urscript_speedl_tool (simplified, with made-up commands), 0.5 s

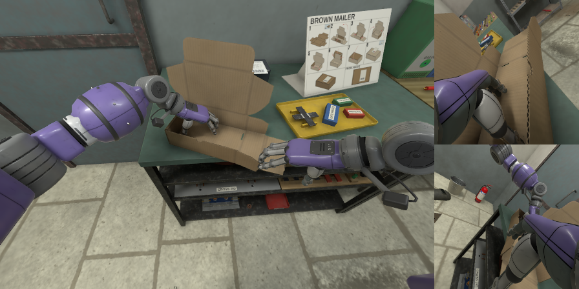R 166 373 212, -16 97 15, -92 -21 33, 96, tips 15 -12 123, 21 104 125, 4 106 125, -12 106 122. L -62 442 413, -1 99 13, -98 2 -19, 94, tips 15 8 124, 21 -101 126, 4 -101 125, -13 -101 122. Base. Head -5 51. Camera 457, 0 78 63, 100 0 0

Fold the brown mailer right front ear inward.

right: speedl(in_tool([-0.011, 0.008, 0.119, 0.15, -0.05, -0.06]), a=5)
right: rq_move(0)
right: set_thumb([0.000, 0.000, 0.000])
right: set_index([0.000, 0.000, 0.000])
right: set_middle([0.000, 0.000, 0.000])
right: set_ring([0.000, 0.000, 0.000])
left: speedl(in_tool([0.000, 0.000, 0.000, 0.00, 0.00, 0.00]), a=5)
left: rq_move(43)
left: set_thumb([-0.001, 0.004, 0.000])
left: set_index([0.001, 0.002, -0.002])
left: set_middle([0.000, 0.000, 0.000])
left: set_ring([0.000, 0.000, 0.000])
set_base([0.000, 0.000, 0.000])
set_head([0.00, 0.00])
